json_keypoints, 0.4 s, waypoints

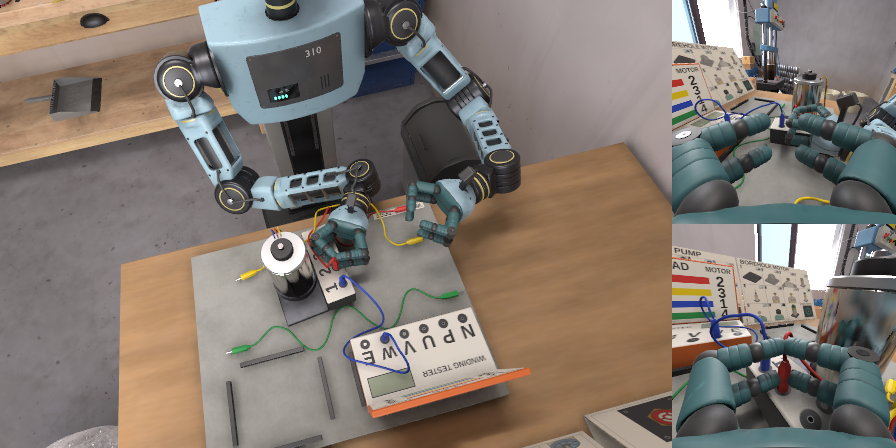R 507 -56 101, 82 -57 3, -58 -81 8, 0, tips 19 -5 109, 19 6 108, -19 11 107, -19 -11 107. L 499 100 162, 21 -98 -1, -98 -21 4, 23, tips 19 20 110, 19 -20 109, -19 -20 109, -19 19 109. Base. Camera 818 -99 848, -47 9 -88, 31 95 -7
{"right": {"points": [408.9, 13.0, 96.8, 512.8, -47.9, 99.8, 501.3, -64.1, 101.5], "thumb": [18.6, -5.3, 108.7], "index": [18.6, 6.3, 108.1], "middle": [-18.6, 10.6, 107.4], "ring": [-18.6, -11.1, 107.2]}, "left": {"points": [473.0, 217.5, 163.7, 477.7, 95.7, 163.2, 519.7, 104.9, 161.4], "thumb": [18.6, 19.7, 109.6], "index": [18.6, -19.5, 109.2], "middle": [-18.6, -19.6, 109.1], "ring": [-18.6, 19.1, 109.4]}, "base": [0.0, 0.0, 0.000]}

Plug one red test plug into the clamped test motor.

{"right": {"points": [407.5, 14.7, 97.5, 514.4, -41.9, 100.6, 496.7, -66.8, 103.1], "thumb": [18.6, -16.5, 108.7], "index": [18.6, 16.4, 108.2], "middle": [-18.6, 16.7, 108.4], "ring": [-18.6, -16.1, 108.2]}, "left": {"points": [474.5, 217.2, 174.0, 475.7, 96.7, 155.7, 518.0, 105.0, 154.6], "thumb": [18.6, 19.7, 109.5], "index": [18.6, -19.6, 109.1], "middle": [-18.6, -19.7, 109.1], "ring": [-18.6, 18.3, 109.3]}, "base": [-0.1, 0.0, 0.000]}
